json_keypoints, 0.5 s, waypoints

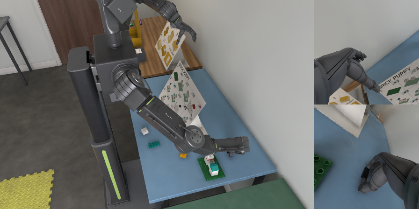R 530 -256 -3, 0 1 -100, 25 97 0, 19, tips 13 15 90, 14 58 91, 5 36 62, -8 34 55, -18 33 50. L 435 189 431, 0 0 -100, -100 0 0, 81, tips 13 10 103, 18 -89 104, 3 -90 105, -11 -90 102, -24 -88 86. Base. Camera 41 -920 1020, 14 74 -66, 97 -23 -6
{"right": {"points": [530.6, -256.1, 117.2, 525.1, -274.5, -2.9, 535.0, -236.5, -2.7], "thumb": [13.4, 15.3, 90.3], "index": [14.2, 57.9, 91.0], "middle": [5.2, 36.5, 62.4], "ring": [-7.9, 33.7, 55.4], "little": [-18.0, 32.8, 50.0]}, "left": {"points": [435.1, 188.9, 550.9, 384.6, 188.8, 431.0, 485.2, 188.9, 430.8], "thumb": [12.6, 10.4, 103.3], "index": [17.7, -89.1, 104.2], "middle": [3.3, -89.6, 105.2], "ring": [-10.5, -90.1, 102.1], "little": [-23.6, -87.9, 85.7]}, "base": [0.0, 0.0, 0.000]}

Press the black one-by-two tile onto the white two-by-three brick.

{"right": {"points": [514.9, -259.2, 160.5, 506.0, -269.2, 40.7, 516.4, -250.2, 40.3], "thumb": [14.4, 21.9, 90.1], "index": [15.2, 53.2, 89.9], "middle": [5.2, 36.6, 57.3], "ring": [-7.8, 33.7, 51.4], "little": [-16.9, 32.8, 46.8]}, "left": {"points": [435.7, 188.0, 551.0, 385.1, 187.9, 431.1, 485.7, 188.0, 430.8]}, "base": [-0.1, 0.0, 0.000]}
